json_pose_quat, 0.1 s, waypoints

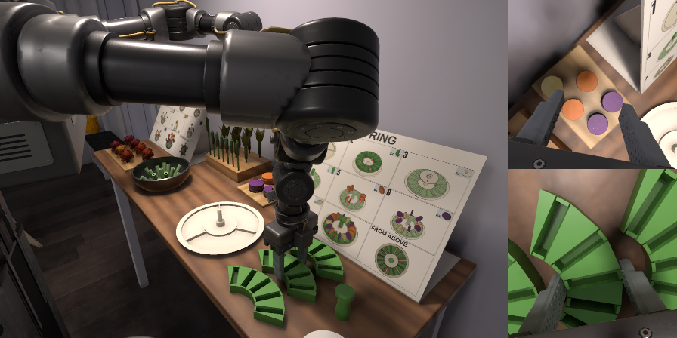R 478 -260 21, 0 0 -100, 98 22 0, 56. L 638 81 221, 24 -24 -94, -71 -71 0, 59. Base. Camera 206 -695 497, 37 83 -43, 91 -42 -4
{"right": {"position": [0.478, -0.260, 0.021], "rotation": [0.001, 0.624, 0.781, 0.002], "gripper": 0.056}, "left": {"position": [0.638, 0.081, 0.221], "rotation": [0.066, 0.909, -0.378, 0.162], "gripper": 0.059}, "base": [0.000, 0.000, 0.000]}

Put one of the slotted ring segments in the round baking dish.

{"right": {"position": [0.482, -0.251, 0.051], "rotation": [0.001, 0.621, 0.784, -0.002], "gripper": 0.047}, "left": {"position": [0.637, 0.081, 0.221], "rotation": [0.066, 0.912, -0.372, 0.160]}}
